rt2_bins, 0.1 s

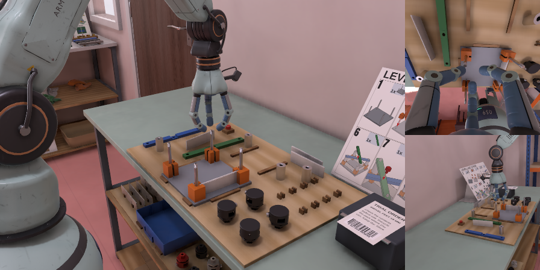R 448 -12 135, -2 -4 -100, -69 -72 4, 30, tips 0 -23 146, 20 11 146, -20 11 146. Base. Camera -223 -582 517, 67 60 -42, 66 -75 -3

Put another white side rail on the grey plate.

0 138 141 128 129 128 142 201 128 128 128 128 128 128 128 128 128 128 128 128
